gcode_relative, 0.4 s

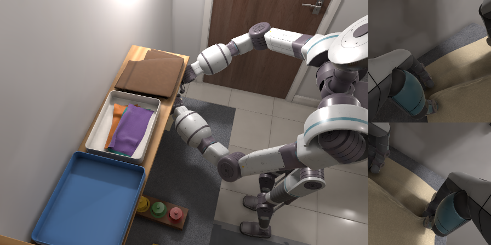R 757 -291 20, 2 4 -100, 100 -4 1, 0, tips 21 45 153, 29 60 154, 8 58 153. L 779 -114 21, 2 -3 -100, -100 4 -3, 32, tips 21 -32 153, 30 -84 155, 6 -84 155. Base. Camera 420 898 1522, 10 -57 -82, -97 -23 4

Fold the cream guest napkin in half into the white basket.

T1 G91 G1 X0.0 Y0.0 Z0.0 A0.0 B0.0 C0.0 S0.2
T2 G91 G1 X0.4 Y-0.5 Z-1.9 A0.3 B0.7 C0.0 S31.9
